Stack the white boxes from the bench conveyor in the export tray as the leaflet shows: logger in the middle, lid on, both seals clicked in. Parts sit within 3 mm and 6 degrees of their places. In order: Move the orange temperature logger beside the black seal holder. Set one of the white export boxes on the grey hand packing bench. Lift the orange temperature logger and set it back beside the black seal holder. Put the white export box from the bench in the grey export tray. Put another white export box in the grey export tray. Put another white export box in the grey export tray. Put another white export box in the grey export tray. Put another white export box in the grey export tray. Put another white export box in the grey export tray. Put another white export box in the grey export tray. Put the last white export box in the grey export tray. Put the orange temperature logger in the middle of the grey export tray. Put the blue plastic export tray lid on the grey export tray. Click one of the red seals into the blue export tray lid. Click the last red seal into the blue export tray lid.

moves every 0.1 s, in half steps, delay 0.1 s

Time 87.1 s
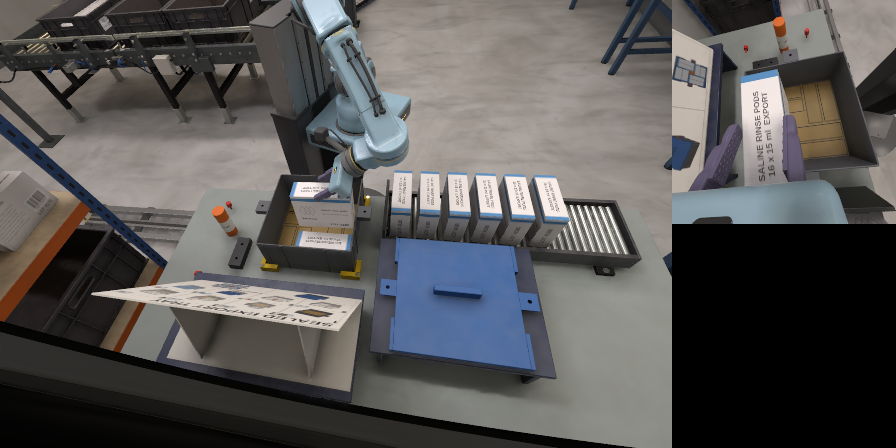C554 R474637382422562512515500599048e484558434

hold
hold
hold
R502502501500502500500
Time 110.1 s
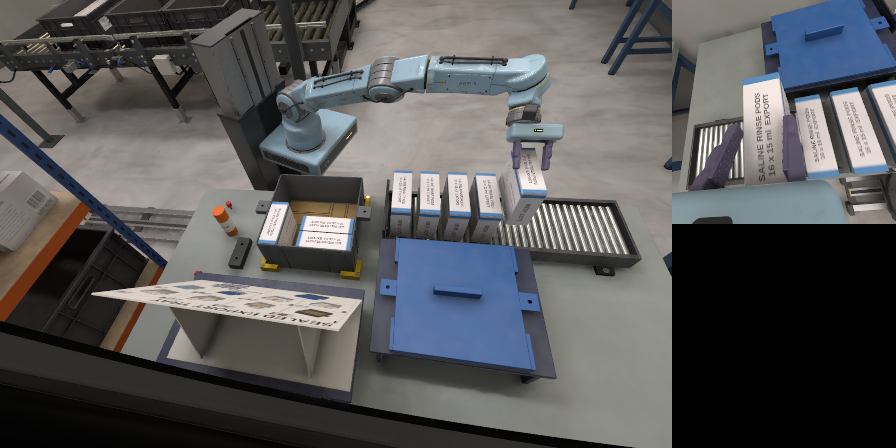C554 R589635379485558419402500518048e522617452

R454470499e439434478
R447490499
R440496500
R426494501
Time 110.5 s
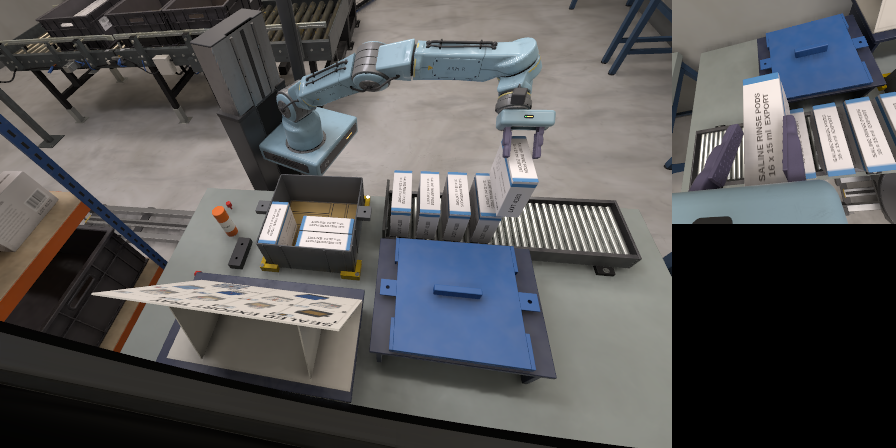C554 R579625379486557419402500518048e510604448

R409496501
R398498501e396438484
R395500502
R392500500
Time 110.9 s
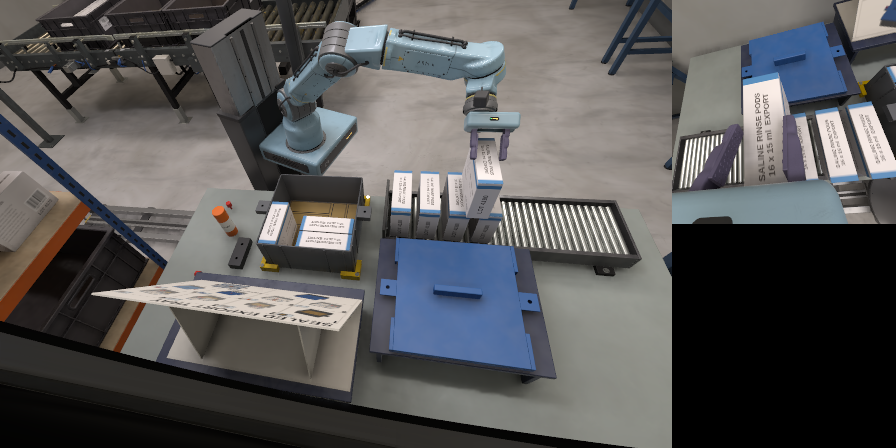C554 R560625379486557419401500517048e490590445

R393498501501500498500
R392498500e405458512
R392498500e409462517
R392498500e415464527
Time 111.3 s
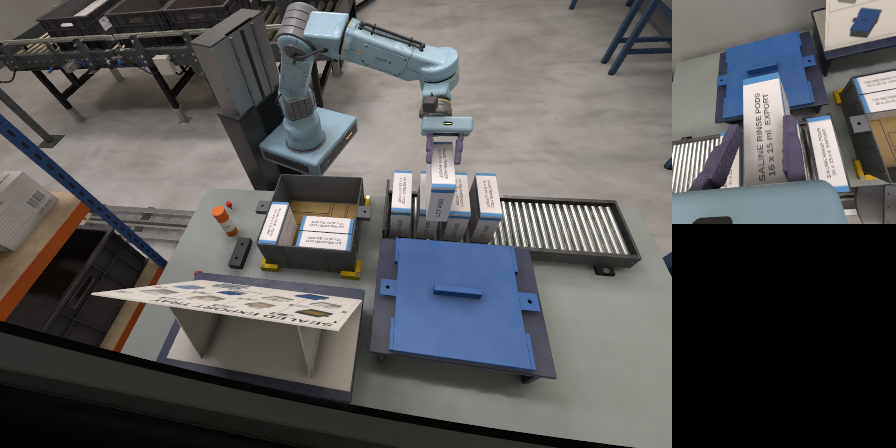C554 R537625379486557419401500517048e468579446

R393498501e420466535
R392500500e423468541
R391500501e429470547
R392506502e434474550
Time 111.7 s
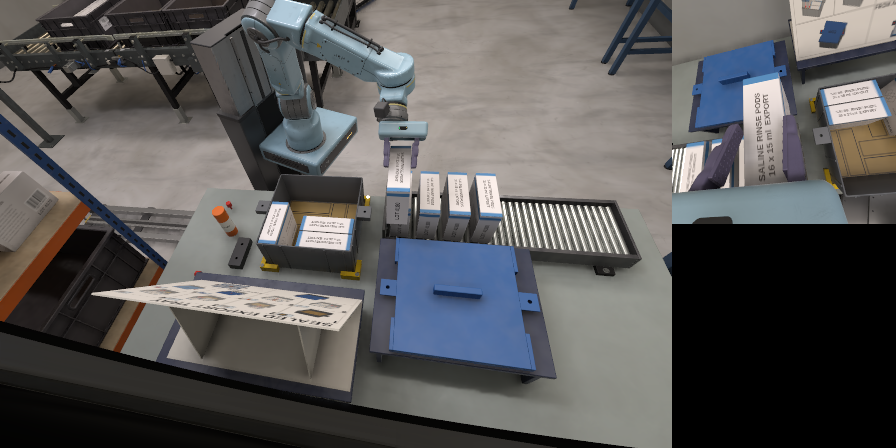C554 R513625378486557419401500517048e450571454

R393514501e442478548
R392518500e447480548
R393518501e451484548
R393520501
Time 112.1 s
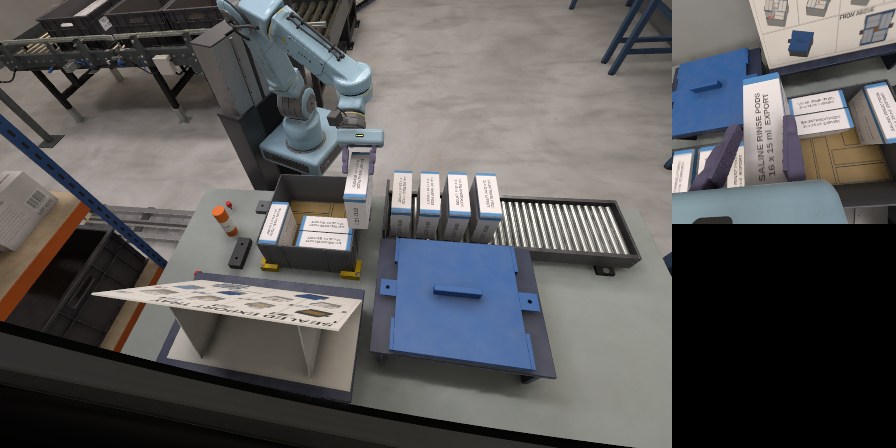C554 R493627378486557419401500517048e437566464

R393520501
R396518500501500498500e463492541
R398518501e459496534
R409516501
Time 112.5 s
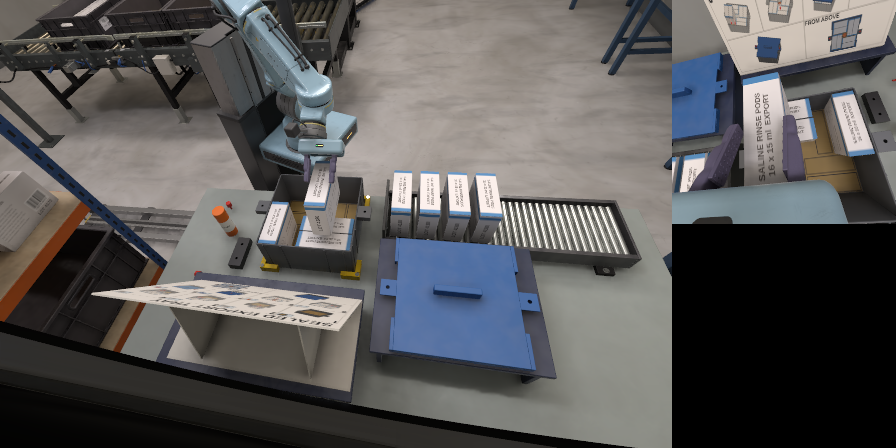C554 R467632378486557419401500517048e428563474

R426514501
R442510501
R453508501
R467506502
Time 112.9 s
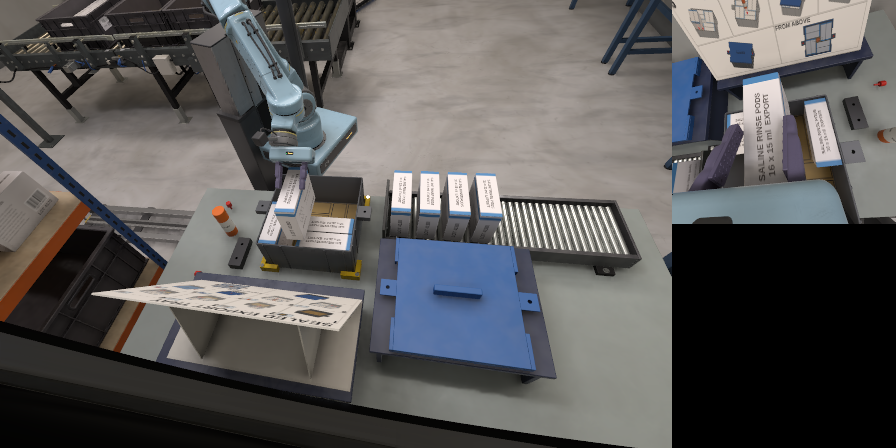C554 R450636378486557419401500517048e422563479

R475504499
R484502500
R491500499e488504500
hold
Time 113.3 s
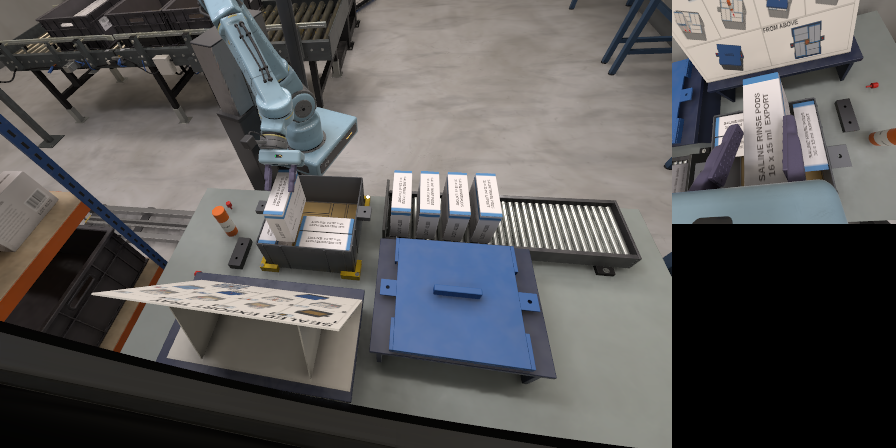C554 R444637378486557419401500517048e419564481

R497498501
hold
hold
R502502501499500502500
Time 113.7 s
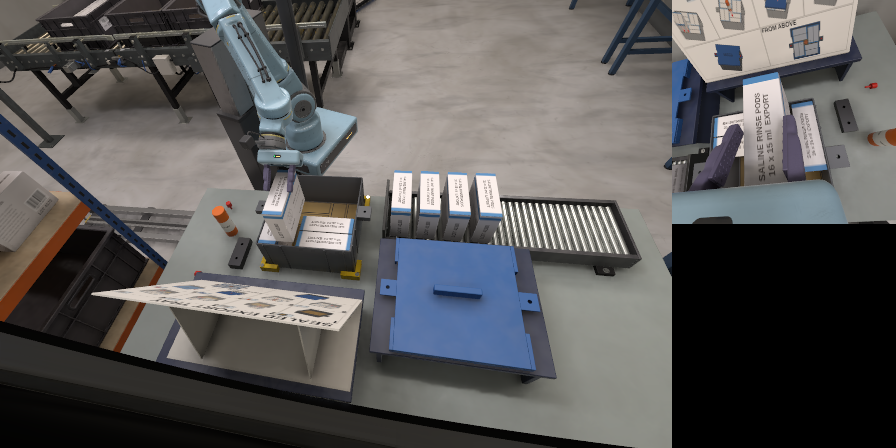C554 R443637378486557419401500517048e418564481

R502508501
R501518503497500501500
R501532503
R502550501500500500500
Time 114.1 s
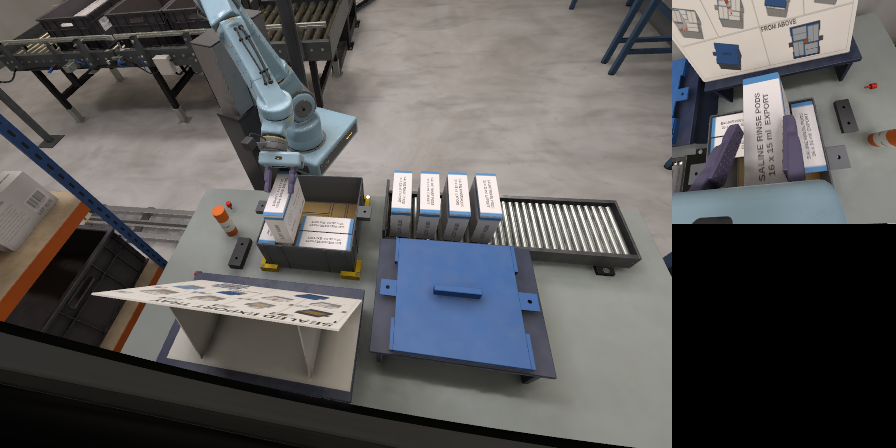C554 R443639378485556419401499517048e417565479

R501564498
R501576498e458542432
R500580500e459550428
R499570497e469546438
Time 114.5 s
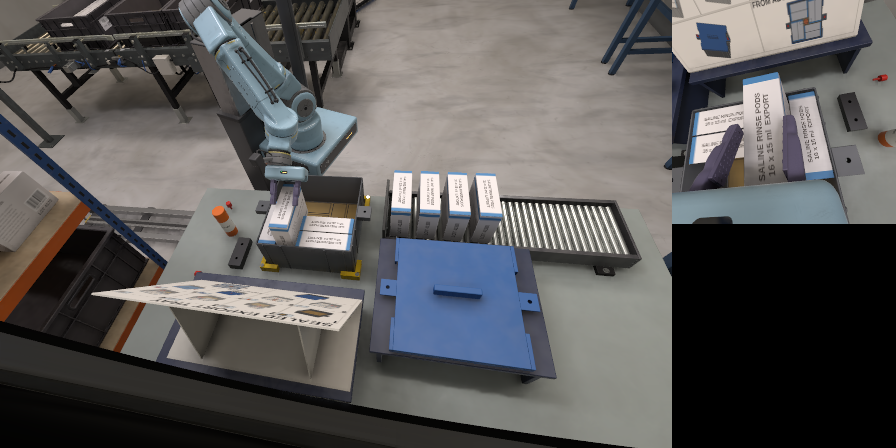C554 R443650378485556419402499517048e410571467

R501558498e479540449
R501538498
R500528500
R499516502
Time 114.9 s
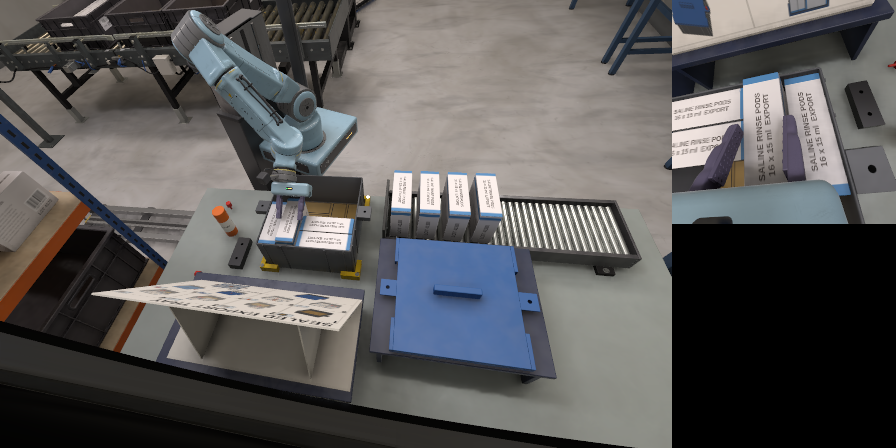C554 R443665377485556419402499517048e405580456

R499510502
hold
hold
hold
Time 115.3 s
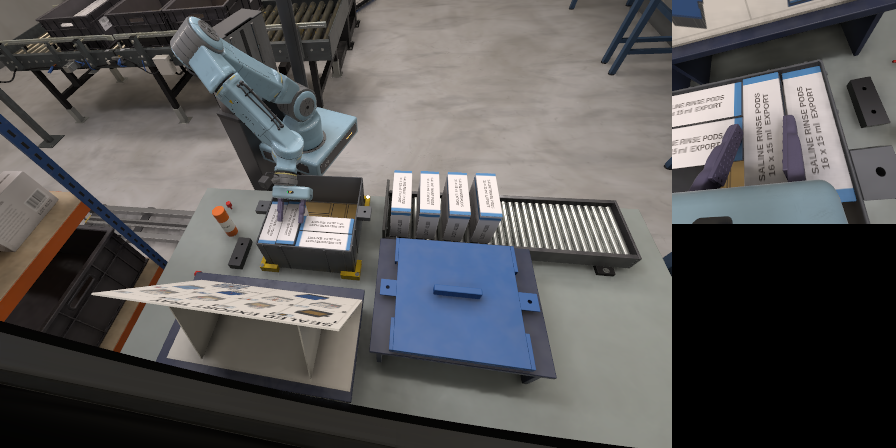C554 R443668377485556419401499517048e404582453

hold
hold
R500500500500500500513
hold
R500500500
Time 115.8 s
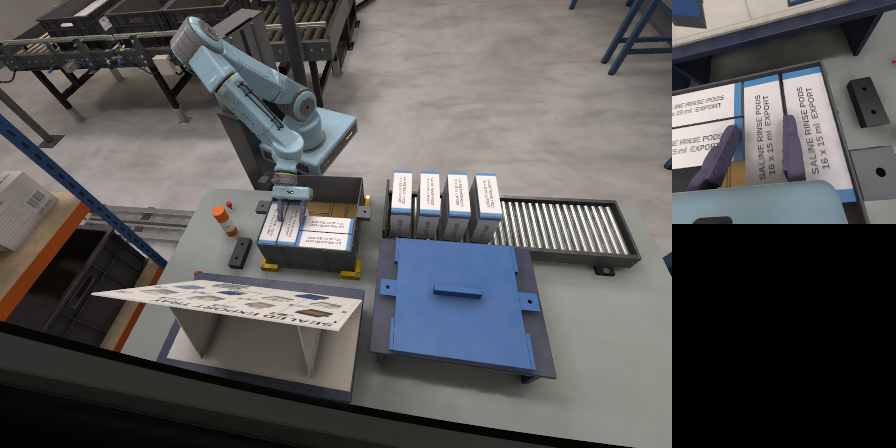C554 R443668377485556419401499517050e404582453

hold
R500492500
R503478499
R521472500
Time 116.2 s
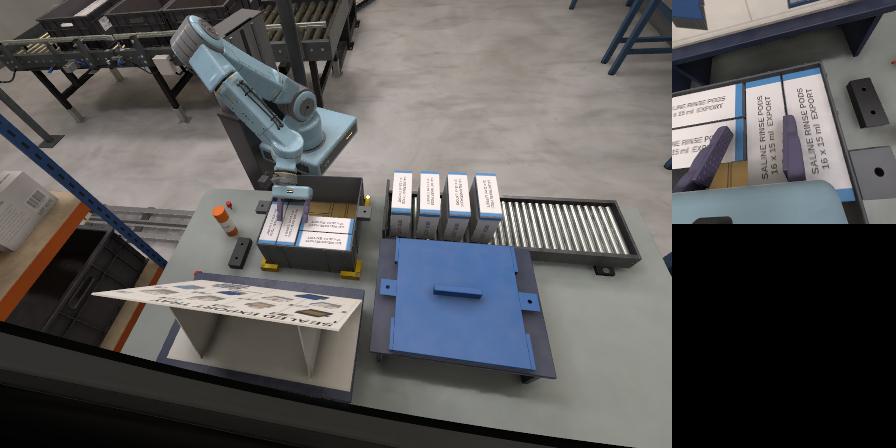C554 R443667377485556419401499517061e404581454

R546476504
R571480504e546488485
R589480505e555492477
R597482508e562494473
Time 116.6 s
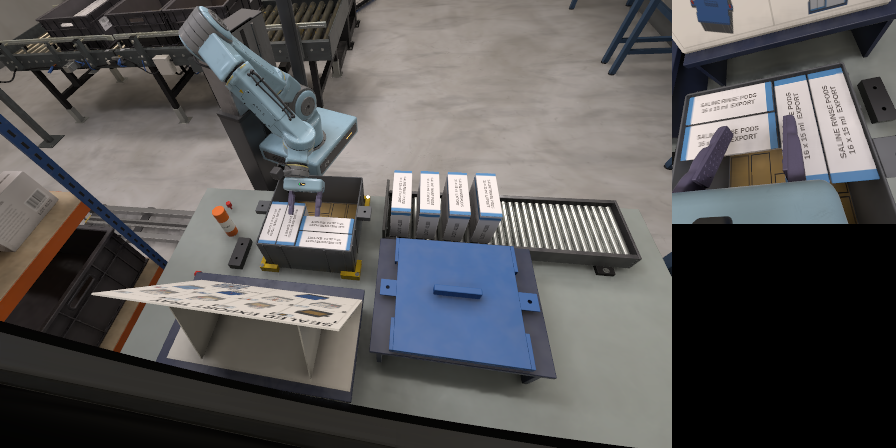C554 R455662378485556419401499517061e412577454

R602482508e566496474
R600482507e566498474
R603480506e568502475
R600482507e567504476
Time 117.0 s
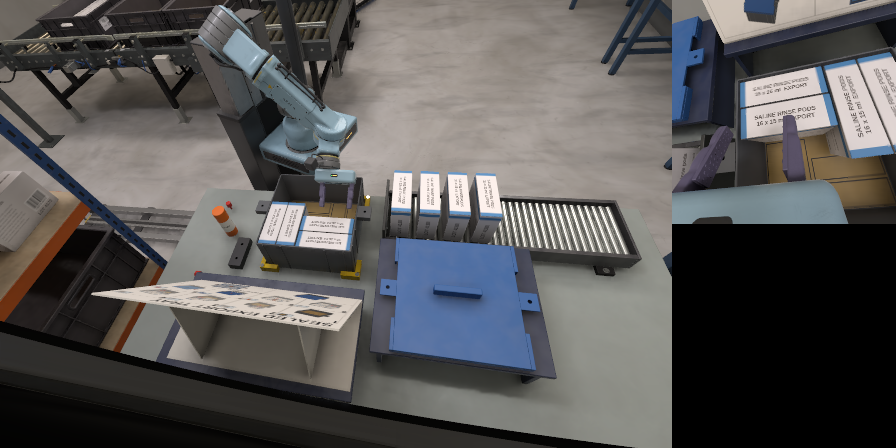C554 R477658380485556419402499517061e426577449

R603482506e567508476
R603484506e570512476
R603490506e572516475
R603496506e575520474
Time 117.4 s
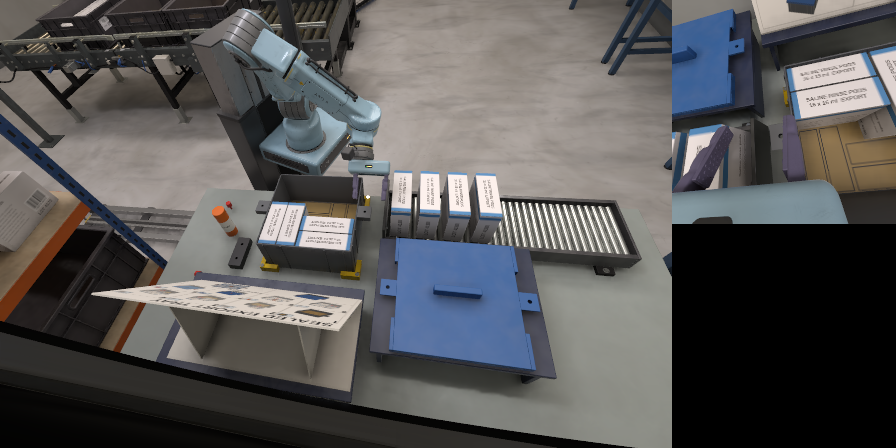C554 R499654382485557419402499517061e441578443

R604498507e577524475
R603498509e578526478
R606500508e582528483
R607500507e583530488
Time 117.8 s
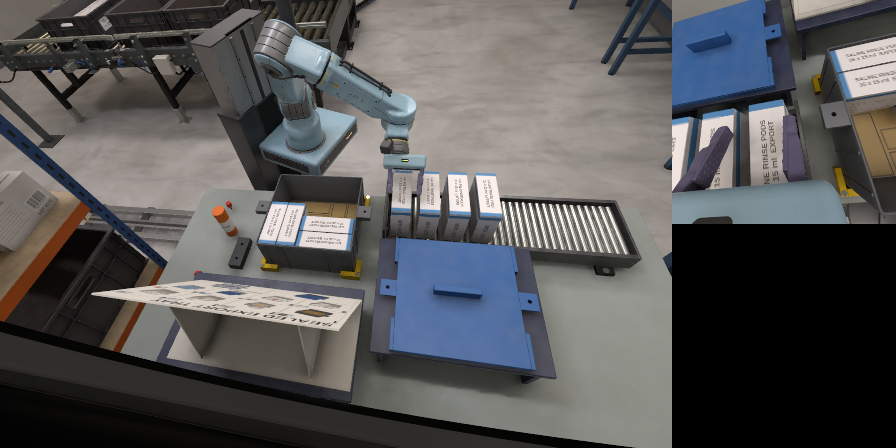C554 R519654383485557419402500517061e458583438

R604500507e583532493
R604500507e583534497
R604498507e582536501
R600500507e580538505
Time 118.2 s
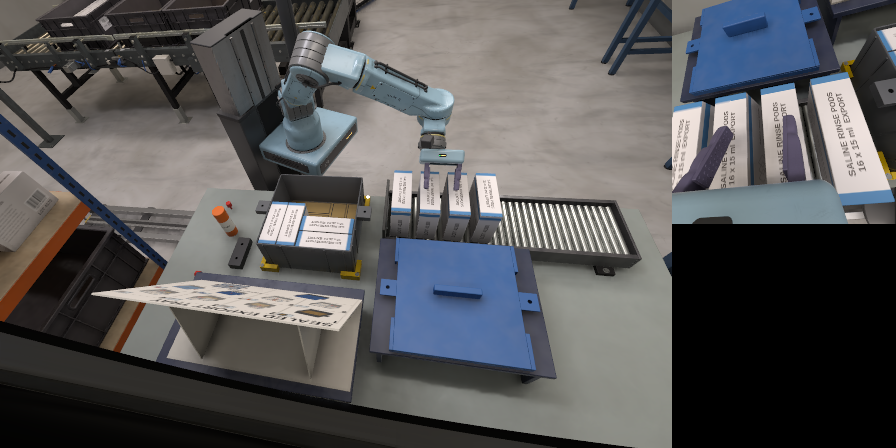C554 R543654385485557419402500517061e476591436

R595500507e577538510
R587500506e569536512
R570498506e557532512
R554498503
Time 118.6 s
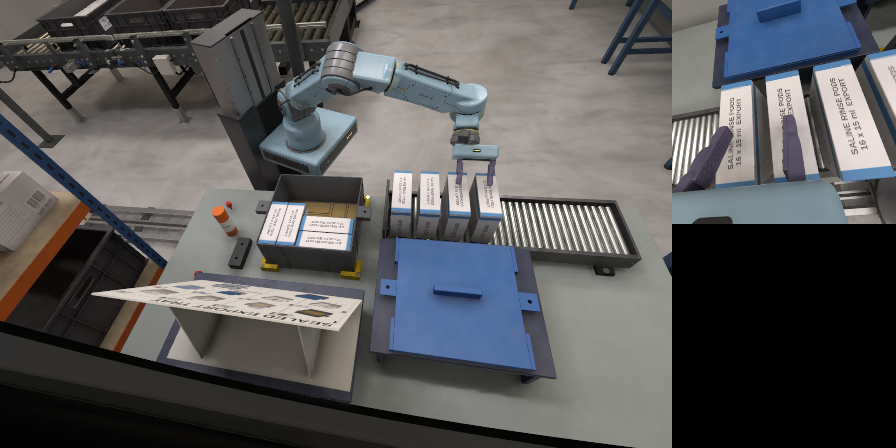C554 R565653387485557419402500517061e494599438

R540500502
R527500502
R516500500
R509500501
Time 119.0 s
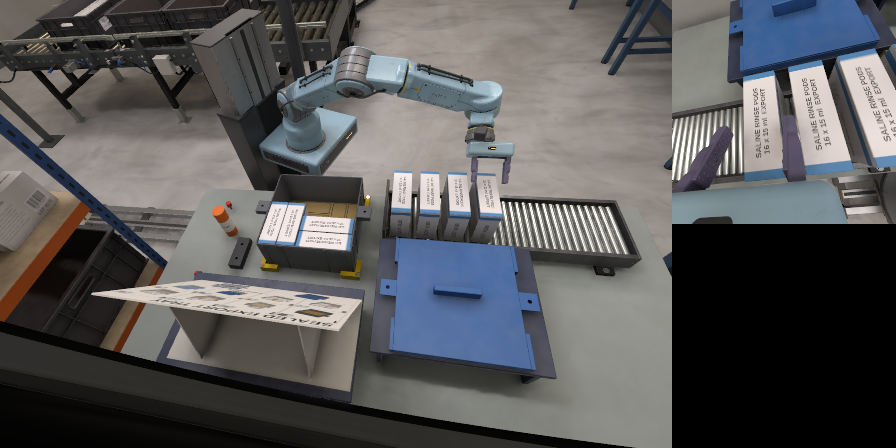C554 R573653387486557419402500517061e502604440

hold
hold
hold
R501508494
R501516487
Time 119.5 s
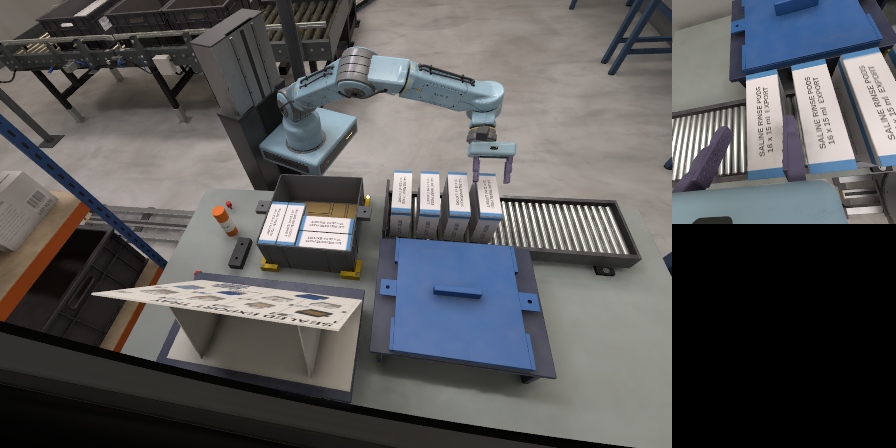C554 R574653387486557419401500517061e503604441

R500522479
R499522478
R499518481
R502510489
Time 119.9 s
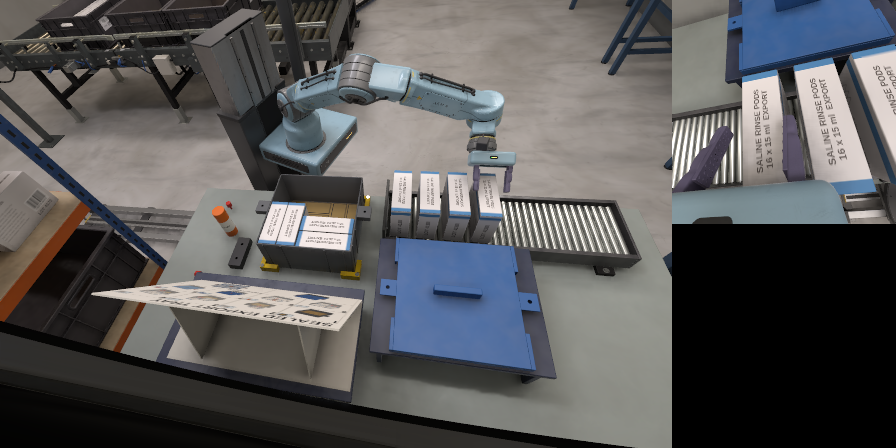C554 R574658383486557419402500517061e503607439

R502504497
R501502498
hold
hold
